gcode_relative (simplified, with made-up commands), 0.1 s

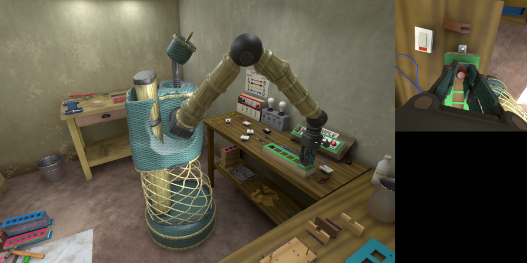R 687 -409 818, -1 1 -100, -98 -21 0, 22. Base. Camera 87 -1261 1444, 5 89 -44, 100 -8 -4

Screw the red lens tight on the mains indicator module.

G91 G1 X-0.1 Y-0.3 Z-0.6 A0.1 B-0.1 C0.0 S34.0
